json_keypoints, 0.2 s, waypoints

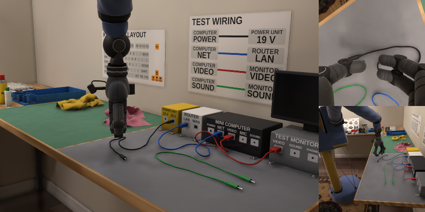R 380 -609 61, 3 1 -100, 92 38 3, 20, tips 0 -22 159, 15 21 160, -15 20 160. Base. Camera -515 -972 345, 95 25 -20, 26 -97 1
{"arm": {"points": [377.3, -610.3, 181.3, 361.9, -617.1, 60.8, 398.8, -601.7, 61.9], "thumb": [0.0, -21.9, 158.7], "index": [15.2, 20.8, 159.7], "middle": [-15.2, 20.5, 159.7]}, "base": [0.0, 0.0, 0.000]}

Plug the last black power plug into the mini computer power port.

{"arm": {"points": [368.0, -616.3, 181.5, 351.2, -618.1, 61.1, 391.1, -614.5, 62.1], "thumb": [0.0, -21.8, 158.7], "index": [15.2, 20.5, 159.5], "middle": [-15.2, 20.2, 159.5]}, "base": [0.1, 0.1, 0.000]}
